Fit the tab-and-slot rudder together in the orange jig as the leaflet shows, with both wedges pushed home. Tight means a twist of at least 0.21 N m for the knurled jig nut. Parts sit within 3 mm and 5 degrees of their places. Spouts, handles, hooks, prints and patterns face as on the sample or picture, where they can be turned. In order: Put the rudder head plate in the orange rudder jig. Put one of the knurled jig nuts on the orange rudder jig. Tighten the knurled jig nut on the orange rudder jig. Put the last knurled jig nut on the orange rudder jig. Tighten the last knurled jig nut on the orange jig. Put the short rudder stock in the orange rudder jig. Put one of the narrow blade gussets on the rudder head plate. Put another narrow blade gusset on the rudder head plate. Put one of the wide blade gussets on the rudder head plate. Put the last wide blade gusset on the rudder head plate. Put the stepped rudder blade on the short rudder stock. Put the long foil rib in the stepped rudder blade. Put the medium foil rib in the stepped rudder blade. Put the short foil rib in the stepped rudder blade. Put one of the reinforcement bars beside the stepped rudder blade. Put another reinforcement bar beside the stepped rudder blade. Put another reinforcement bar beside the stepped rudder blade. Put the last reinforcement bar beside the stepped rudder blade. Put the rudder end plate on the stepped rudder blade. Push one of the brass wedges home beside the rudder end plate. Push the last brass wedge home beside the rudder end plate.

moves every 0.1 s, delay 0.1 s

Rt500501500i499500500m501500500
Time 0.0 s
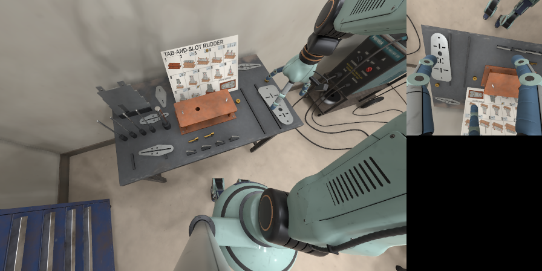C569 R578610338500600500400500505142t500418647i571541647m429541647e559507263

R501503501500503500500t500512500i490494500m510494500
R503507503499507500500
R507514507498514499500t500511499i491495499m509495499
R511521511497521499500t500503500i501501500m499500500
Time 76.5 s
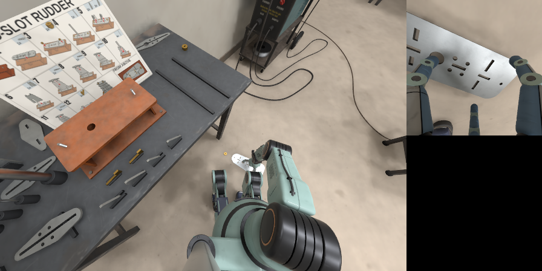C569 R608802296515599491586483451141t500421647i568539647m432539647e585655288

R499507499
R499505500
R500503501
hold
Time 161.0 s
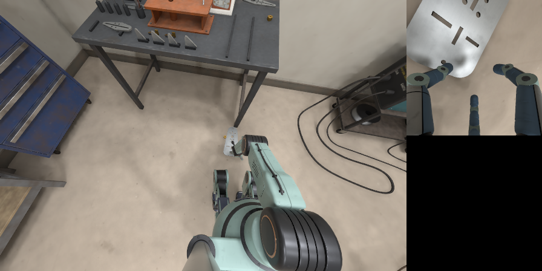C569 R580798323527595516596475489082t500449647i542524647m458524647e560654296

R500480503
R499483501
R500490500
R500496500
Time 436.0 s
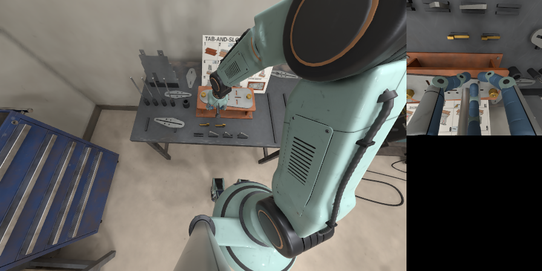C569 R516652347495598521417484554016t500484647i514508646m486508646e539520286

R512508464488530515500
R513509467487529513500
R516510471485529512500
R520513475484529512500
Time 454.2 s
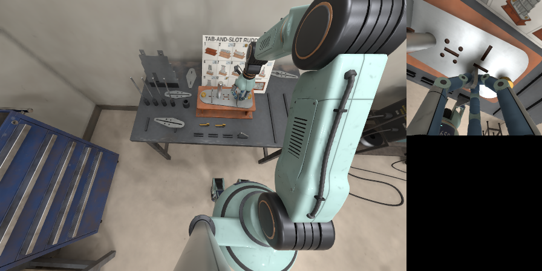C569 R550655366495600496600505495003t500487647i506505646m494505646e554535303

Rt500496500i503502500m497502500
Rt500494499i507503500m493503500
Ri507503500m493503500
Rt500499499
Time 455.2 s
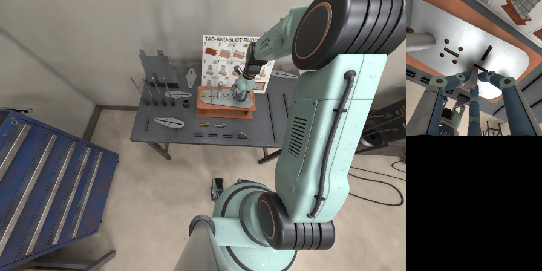C569 R550656366495600496600505495018t500482646i514509646m485509646e554535303

R501478499500499500500
R503476494500494500500t500504498i496497498m504497498
R506479488500487500500t500499500i501500500m499500500
R508485479501477500500t500503499i496498498m504498498
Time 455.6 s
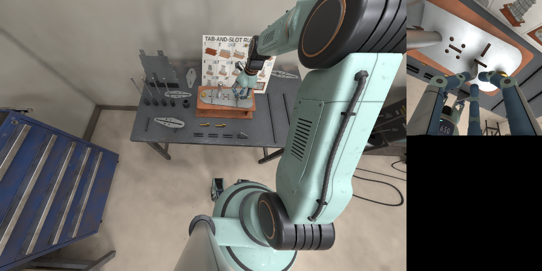C569 R550649365495600496600505498018t500483646i514508646m486509646e554531300

R509493471501470501500t500505498i493496497m507496497
R507504465500465501500t500509497i490494495m511494495
R504514464500464500500t500507497
R503519463500463500500t500495503i506504504m494503504
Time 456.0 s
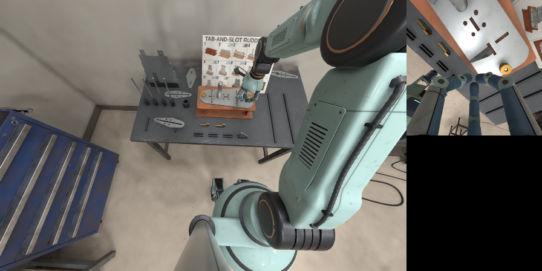C569 R554645354496600496592506539004t500489644i508505643m492505643e555524292

R502519463500463501500m492505504
R502519463500464501500
R502520463500464501500i503502501
R502519465499465501500
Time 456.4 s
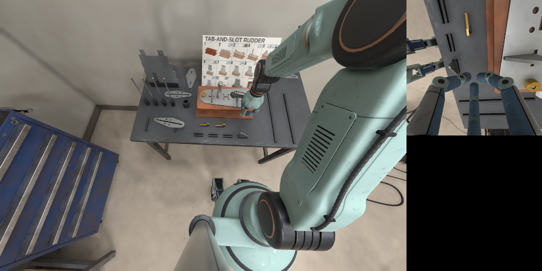C569 R555654337498600495558506581014t500484647i513508646m487507646e555521289

R502518468499468501500
R502517474500474501500
R502515480500480501500
R501516489499489500500
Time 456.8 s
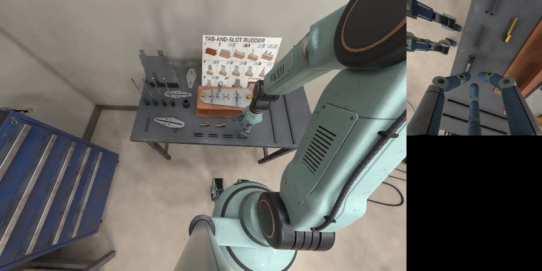C569 R556662324499600494514507599017t500484647i514508646m486508646e555521289

R500516496499496500500
R500511499500499500500
hold
R500500500
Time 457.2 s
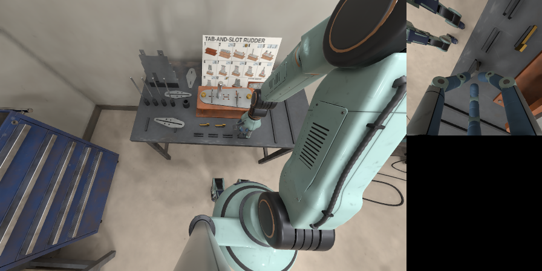C569 R556668320499600493503507600017t500484647i514508646m486508646e556524292

hold
R500501500
R500506500
R499513500
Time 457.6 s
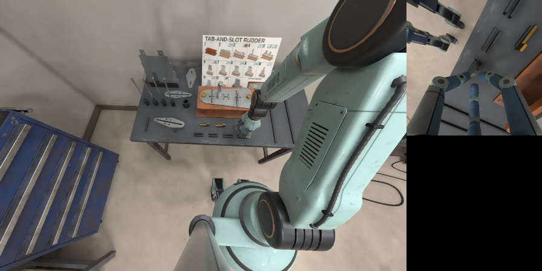C569 R556668321499600493504507600017t500484647i514508646m486508646e556524293

R499517501
R499519501
R499517501
R499512500
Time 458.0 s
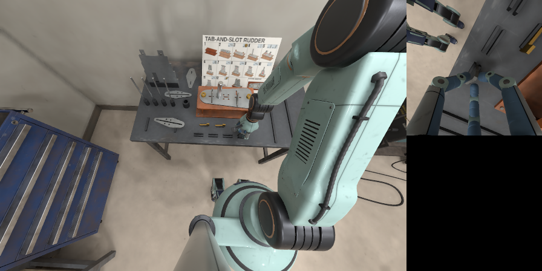C569 R556675321499600493504507600017t500484647i514508646m486508646e556529298

R500506500
hold
hold
Rt500506499i496498500m504498500
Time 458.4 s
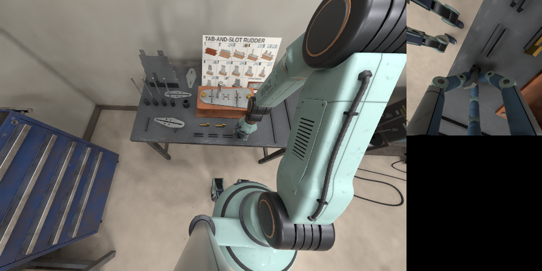C569 R555678321499600493504507600017t500484647i514508646m486508646e556532300

hold
Rt500506500i496497500m504498500
Rt500499500i496497500
Ri496497500m499500500
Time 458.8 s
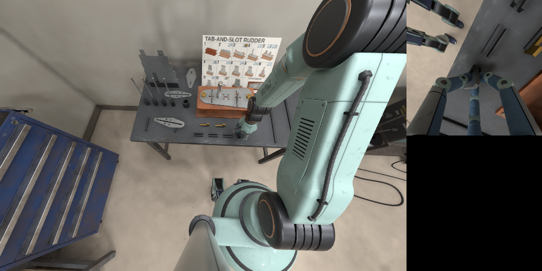C569 R555678321499600493504507600010t500487647i511507647m489507647e556532300

Ri495496500
Rt500505498i498498498m503498498
Rt500509497i495496496m507495496
Rt500512495i492494494m511493494
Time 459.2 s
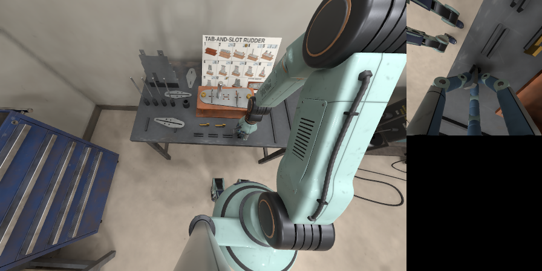C569 R555678321499600493504507600008t500486647i508506647m490507646e556532300

Ri492493494
Rm507494496
Ri492493494m507494495
hold
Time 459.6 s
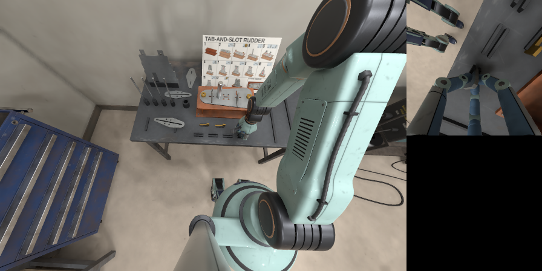C569 R555678321499600493504507600003t500488647i506505645m493505645e556532300

hold
R500490500t500510495i491493494m508494495
R500477500501498500500t500511495
R500463500501490500500
R499451499501482500500
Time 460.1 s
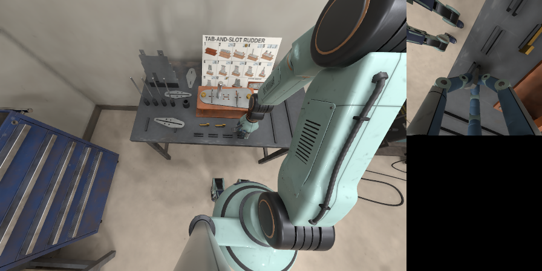C569 R555671321500600494500506600003t500488647i506506645m493506644e555528297

R499444500501477500500
R499440503500474500500
R498443513500470500500
R497452526500468500500
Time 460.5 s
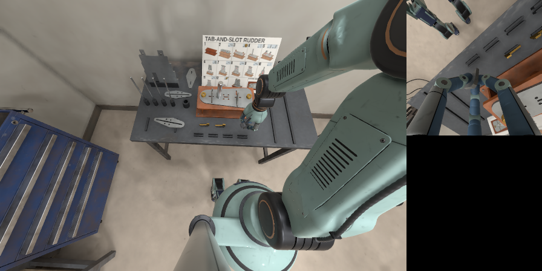C569 R555647322502600496465505594003t500488647i506506645m493506645e554514277

R495468542500469500500
R493484554500471500500
R492495560500472500500
R492499561501473500500
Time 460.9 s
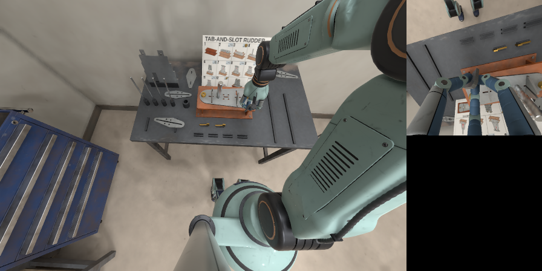C569 R553635341503600497427505568003t500488647i506506645m493506645e553513276

R492500562501473499500
R492502560501474499500
R493510553501474499500
R495519544500474499500
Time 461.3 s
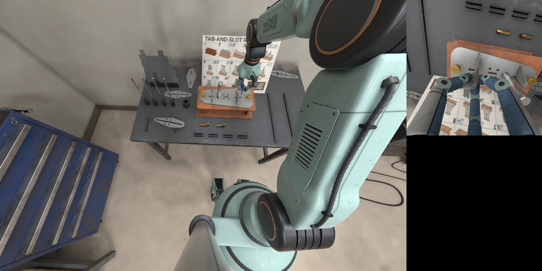C569 R549635367505600498406506534003t500488647i506506645m493506645e551524293

R497529525500478500500
R499537509501484500500
R500532500501491500500
R500521499
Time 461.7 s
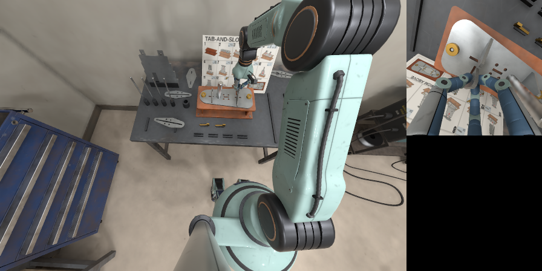C569 R548649376506600499400506506003t500488647i506506645m493506645e550536304

R500510500
R500504499501500500500
R500500499
hold
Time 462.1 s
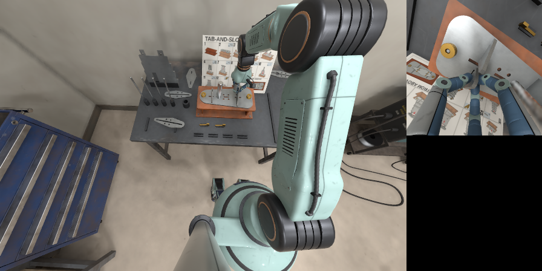C569 R548653376506600500400506504003t500488647i506506645m493506645e550538306

hold
hold
R500501500500500499500
R500503500501500497500
R499505500502499496500
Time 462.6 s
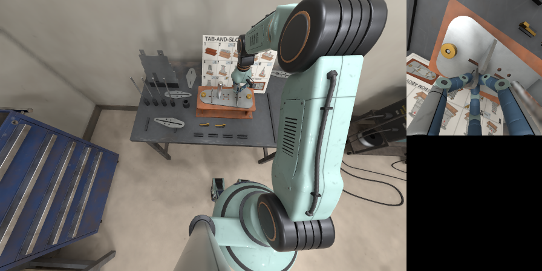C569 R548653376507600500400507504003t500488647i506506645m493506645e549538306

R499506500
R500506500501500499500
R500505500
R500503500
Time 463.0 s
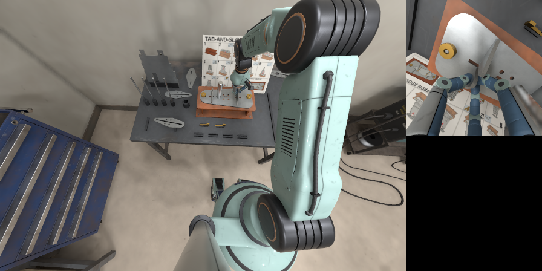C569 R548656376510599502401510504000t500490646i505505645m495505644e548539306

R500500500
Rm508493495
Rm508493495
hold
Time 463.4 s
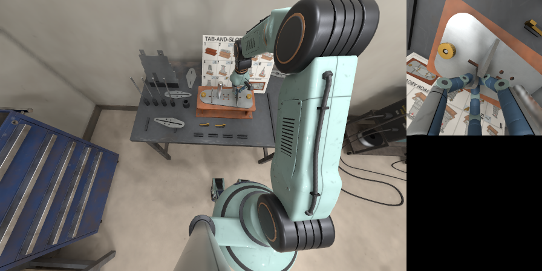C569 R548656376510599502401510504002t500489647i505506645m494506644e548539307

hold
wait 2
R501500500t500505498i496496498m504497498
Rt500499500i501500500m499500500
Rt500498500i502501500m498501500
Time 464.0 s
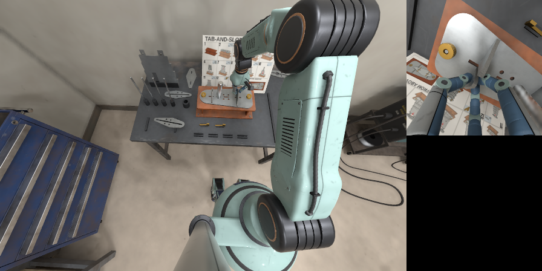C569 R548655376511599502401510504003t500488647i506506646m494506645e548539307

Rt500496500i504502500m496502500
Rt500495499i506503500m495502500
Ri507502500m495502501
Rt500498500i506501501m495501502
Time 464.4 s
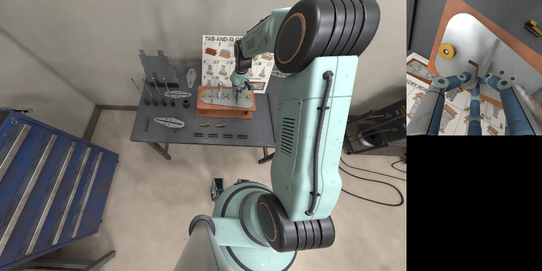C569 R548656376511599502401510504013t500483647i510508645m490508645e548539307

hold
Rt500501500
hold
Rm499500500
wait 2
R499494500
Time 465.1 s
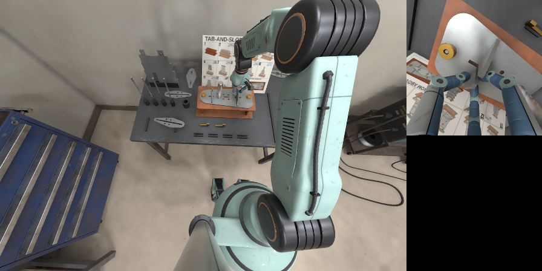C569 R548656376511599502401510504018t500482647i514509646m485508647e548539307

R499483500t500499500i502501500m499501500
R494473500500503502500t500497500i503502500m497502500
R486467500500508504500
R476461502500516508500
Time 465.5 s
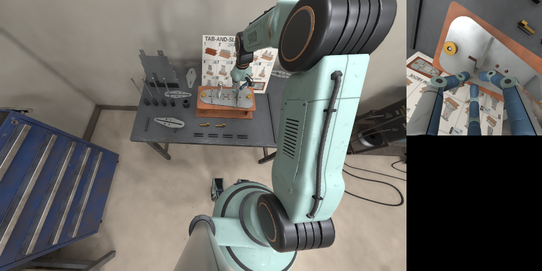C569 R546647377509600502401508507022t500481647i516510646m484509646e548536304

R466456503499523511500
R460453503498526513500
R459451503497527513500
R460452503496527513500
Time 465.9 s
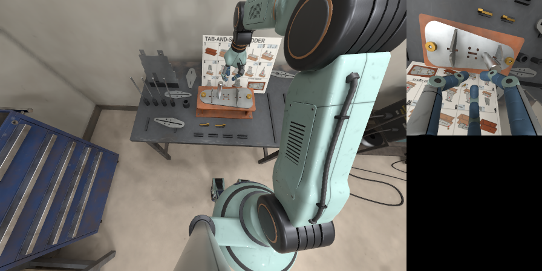C569 R531628378493600501409494540025t500480647i517510646m482510647e547530299

R459452504495527513500
R457455504493527514500
R452460504491528514500
R447473504489528514500
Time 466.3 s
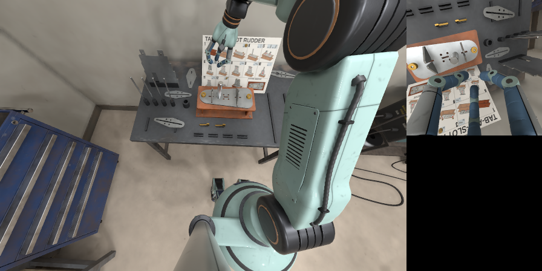C569 R512607379474597499435483574025t500480647i517510646m482510647e544528296

R442488505488527514500
R440500505487526513500
R439507505487525513500
R444510505488522512500
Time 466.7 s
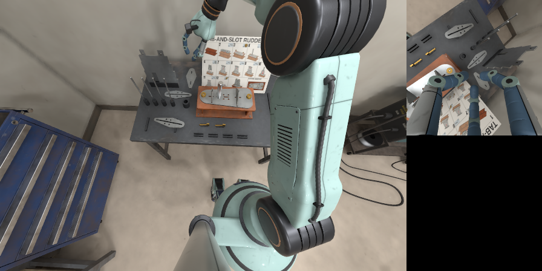C569 R486602380456590496473491596025t500480647i517511646m482510647e538532299

R453509504489518509500
R466507503491513507500
R478505502494508505500
R488503501497504503500
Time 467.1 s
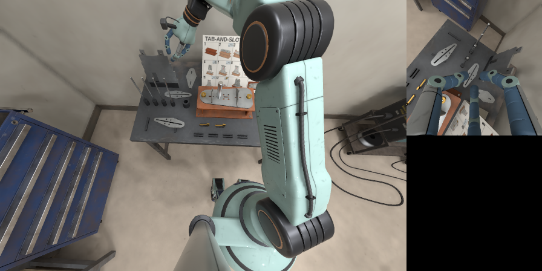C569 R467605382444583495497504600025t500480647i517511646m482510647e532539303

hold
hold
hold
hold
hold
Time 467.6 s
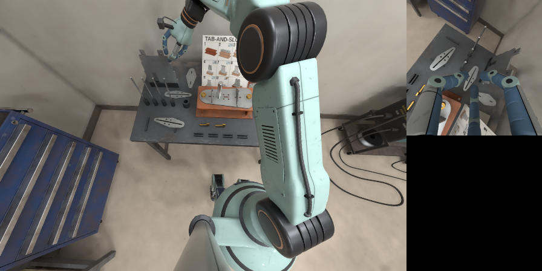C569 R465606382443582495499506600025t500480647i517510646m482510647e531540304

B502502500
B507507500
R499501501 B514515500
R498502503500501500500 B521522500
B527527500
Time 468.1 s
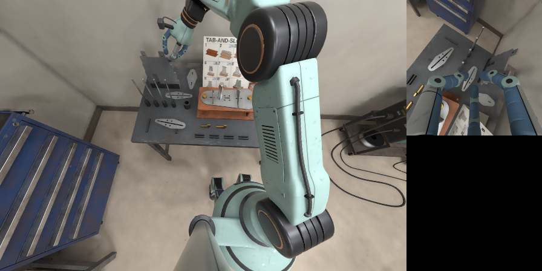C569 R465605382443582495499505600025t500480647i517510646m482510647e530540305

B530531500
R500501500 B532533499
B532533499
B530531500
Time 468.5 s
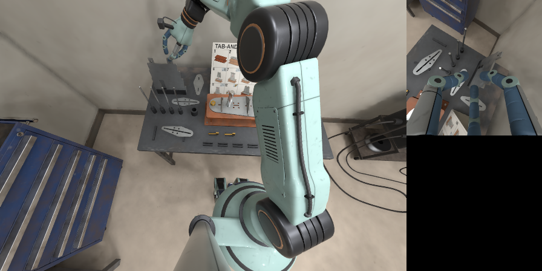C569 R465606382442582496500505600025t500480647i517511646m482510647e531540304

B526527500
B522522500
B516516500
B509509500
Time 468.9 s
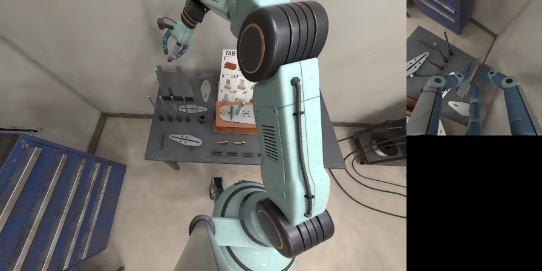C569 R465606382443582496500505600025t500480647i517511646m482510647e531540304

hold
hold
hold
hold
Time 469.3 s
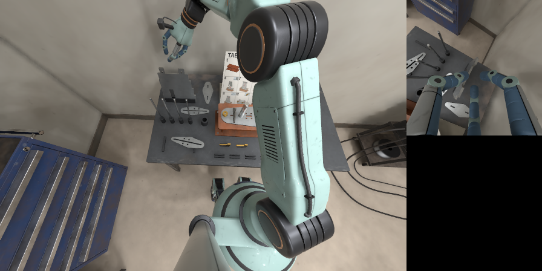C569 R465606382443582496500505600025t500480647i517510646m482510647e531540304

hold
hold
hold
R500509499
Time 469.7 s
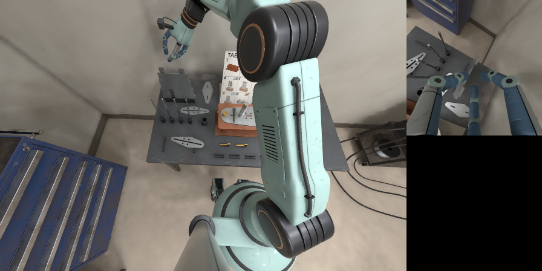C569 R465606382443582496500505600025t500480647i517511646m482510647e531540304

R499519499
R499527500
R499529500
R500524500
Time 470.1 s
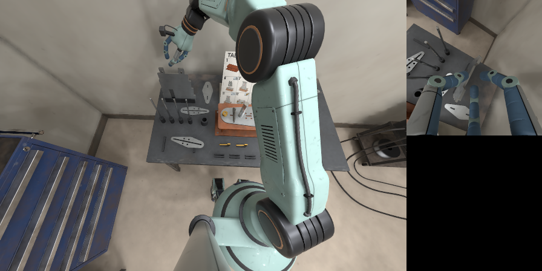C569 R465613382443582495500506600025t500480647i517511646m482510647e531541305

R500517500
R500508500
hold
hold
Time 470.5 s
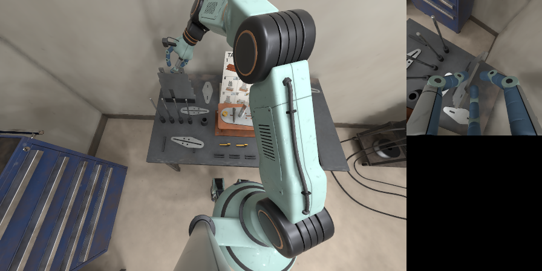C569 R465621382443582495500506600025t500480647i517511646m482510647e530544306

hold
hold
R500507501
R499515502500499500500
R499520502
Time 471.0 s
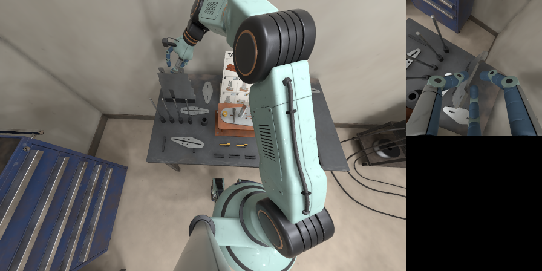C569 R465622382443582496500505600025t500480647i517511646m482510647e530544307

R500522501
R501522500
R500521500
R500518500
